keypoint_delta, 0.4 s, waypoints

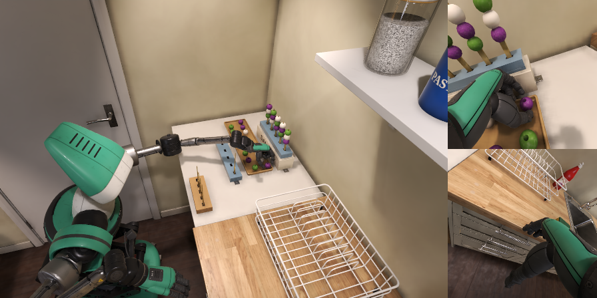R -172 896 354, 0 100 0, 100 0 8, 96, tips 15 -12 123, 21 106 124, 4 106 125, -13 107 122, -28 104 102. L 222 987 983, 34 92 -21, -88 22 -42, 22, tips 15 -20 124, 15 -72 126, 6 -43 74, -10 -40 66, -22 -39 60. Base. Camera 988, 0 67 74, 100 0 0

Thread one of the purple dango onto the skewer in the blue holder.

R500500500 L499507500510498504492502495t499493500i500509500m500500500r500500499l500500500 B500500500
